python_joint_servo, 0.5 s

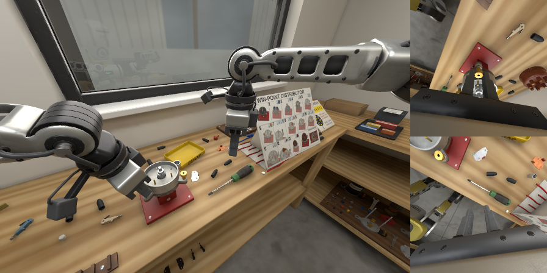R joints 126 48 -111 109 -65 89 -1, 399 -200 188, 0 0 -100, 85 -53 0, 25. L joints 111 35 -101 122 -87 69 -147, 387 50 128, 23 -21 -95, 81 59 7, 18. Torso joints 377. Base. Head -18 31. Camera 126 -28 414, 82 -26 -51, -31 -95 0
right.servo_j([2.208, 0.833, -1.938, 1.902, -1.137, 1.559, -0.020])
right.gripper.move(0.025)
left.servo_j([1.945, 0.606, -1.768, 2.123, -1.525, 1.204, -2.569])
left.gripper.move(0.018)
torso.move(0.377)
base.move(0.000, 0.000, 0.000)
head.move(-0.311, 0.540)

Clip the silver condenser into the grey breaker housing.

right.servo_j([2.171, 0.831, -1.943, 1.852, -1.167, 1.554, -0.109])
right.gripper.move(0.031)
left.servo_j([1.969, 0.612, -1.744, 2.108, -1.479, 1.236, -2.599])
left.gripper.move(0.033)
